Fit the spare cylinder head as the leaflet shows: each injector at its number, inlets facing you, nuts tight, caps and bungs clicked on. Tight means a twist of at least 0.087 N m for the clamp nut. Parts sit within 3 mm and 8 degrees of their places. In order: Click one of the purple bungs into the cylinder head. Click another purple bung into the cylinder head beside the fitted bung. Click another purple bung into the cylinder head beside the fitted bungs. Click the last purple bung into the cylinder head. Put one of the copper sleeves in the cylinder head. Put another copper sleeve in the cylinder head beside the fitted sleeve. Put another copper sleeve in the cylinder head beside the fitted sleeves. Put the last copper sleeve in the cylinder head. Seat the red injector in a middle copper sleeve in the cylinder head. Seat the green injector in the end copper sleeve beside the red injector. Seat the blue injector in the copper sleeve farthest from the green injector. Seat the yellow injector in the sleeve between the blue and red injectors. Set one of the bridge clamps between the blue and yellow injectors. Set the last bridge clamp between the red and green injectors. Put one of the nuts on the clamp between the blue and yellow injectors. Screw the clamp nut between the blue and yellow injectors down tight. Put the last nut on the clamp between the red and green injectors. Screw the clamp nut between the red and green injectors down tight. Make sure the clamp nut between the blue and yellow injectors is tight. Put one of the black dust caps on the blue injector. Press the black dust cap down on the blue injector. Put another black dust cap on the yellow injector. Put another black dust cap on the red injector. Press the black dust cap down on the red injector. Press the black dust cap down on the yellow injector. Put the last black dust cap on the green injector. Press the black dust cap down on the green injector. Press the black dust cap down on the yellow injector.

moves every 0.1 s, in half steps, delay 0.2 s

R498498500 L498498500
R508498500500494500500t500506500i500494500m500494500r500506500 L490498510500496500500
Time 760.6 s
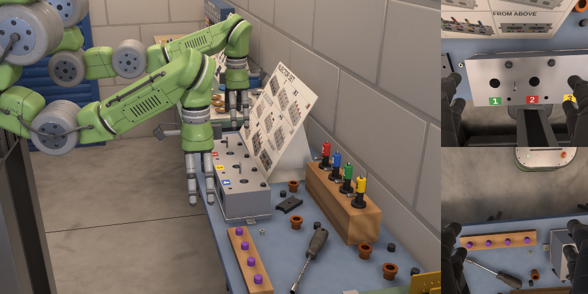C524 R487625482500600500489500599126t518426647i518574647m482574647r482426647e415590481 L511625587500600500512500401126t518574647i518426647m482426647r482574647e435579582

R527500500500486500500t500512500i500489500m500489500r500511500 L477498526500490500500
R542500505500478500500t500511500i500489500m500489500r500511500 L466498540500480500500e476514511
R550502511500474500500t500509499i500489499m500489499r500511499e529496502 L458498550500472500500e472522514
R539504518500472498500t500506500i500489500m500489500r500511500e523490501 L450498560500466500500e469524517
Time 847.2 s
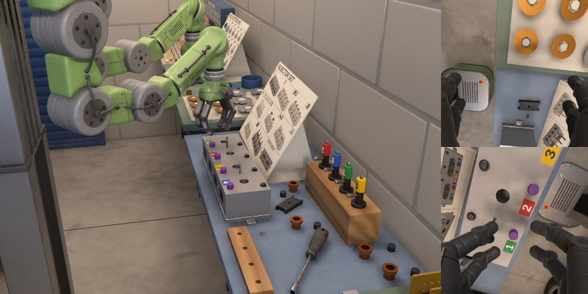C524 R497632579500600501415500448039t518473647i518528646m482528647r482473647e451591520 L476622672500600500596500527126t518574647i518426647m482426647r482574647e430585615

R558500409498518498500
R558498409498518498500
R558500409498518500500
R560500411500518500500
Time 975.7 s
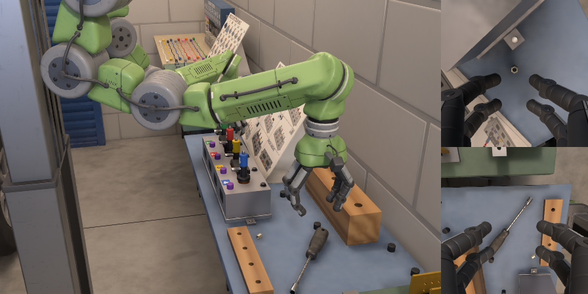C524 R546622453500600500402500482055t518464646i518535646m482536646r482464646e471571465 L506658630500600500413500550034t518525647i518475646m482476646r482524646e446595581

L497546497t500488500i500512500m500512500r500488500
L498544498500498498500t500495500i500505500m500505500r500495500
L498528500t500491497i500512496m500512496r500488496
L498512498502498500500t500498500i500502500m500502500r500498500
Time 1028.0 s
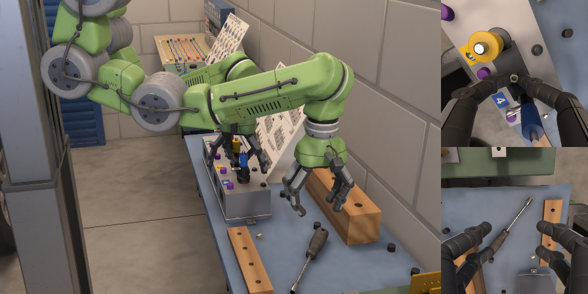C524 R546622453500600501402500482055t518464646i518535646m482536646r482464646e471572465 L509639536500600500588500452004t518509647i518489647m482426647r482574647e440598562

L502478508500510498500
L511478502500450498500t502502500i500501499
L516488497500404498500t504505502i500501499
L515498495500384500500t502505502
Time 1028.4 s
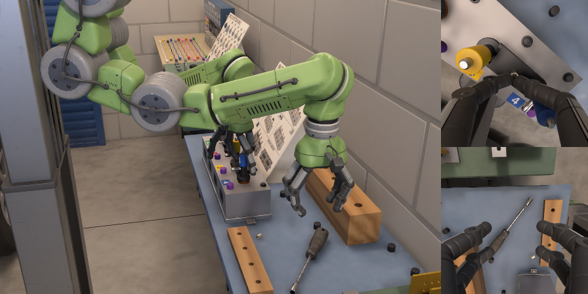C524 R546622453500600500402500482055t518464646i518535646m482536646r482464646e471572465 L509637537500600500578500437000t517504644i518492646m482426647r482574647e439598563

L516498497500378500500i500499501
L515498503500378500500t499500500
L514498507500378500500
L513498511500378500500
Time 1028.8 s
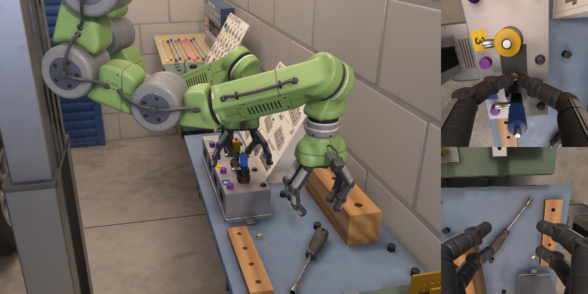C524 R546622453500600500402500482055t518464646i518535646m482536646r482464646e471572465 L513636536500600500599500517003t519510647i518491646m482426647r482574647e443598561

L511498514500388500500
L506500509500428500500
hold
hold
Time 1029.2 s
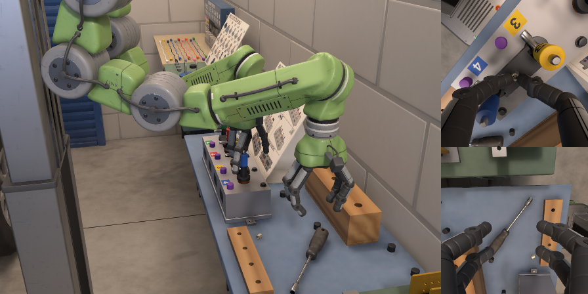C524 R546622453500600500402500482055t518464646i518535646m482536646r482464646e471572465 L516636539500600500554500584004t519510647i518491647m482426647r482574647e446599561

hold
L496500501500504500500
L498504500500506500500
L498512500
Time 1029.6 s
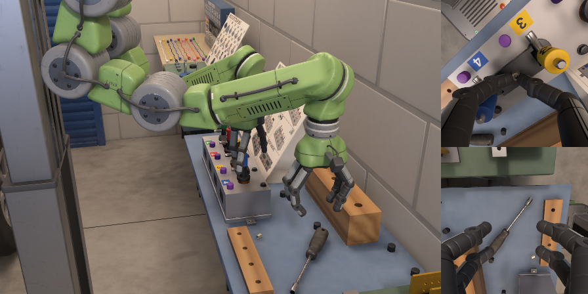C524 R546622453500600500402500482055t518464646i518535646m482536646r482464646e471572465 L516636538500600500551500586004t519510647i518491647m482426647r482574647e446599561

L498520500
L496516501t500499500
L496510501t499497499i500501499
Lt499494498i500502498
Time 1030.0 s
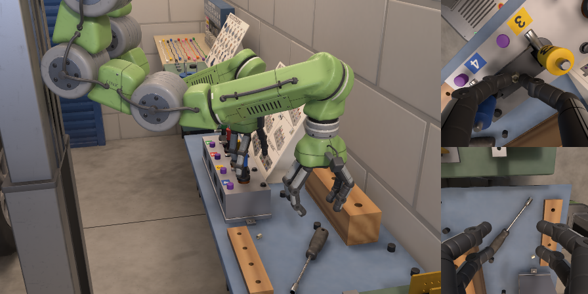C524 R546622453500600500402500482055t518464646i518535646m482536646r482464646e471572465 L516639538500600500552500585007t519512647i518489647m482426647r482574647e446599561

Lt499492498i500503498
Lt499491497i500505498
Lt499490497i500507498
Lt500488496i500511497
Lt501485494i500513496
Lt501482493
Lt501480490i500514495
Lt501479489i500515494
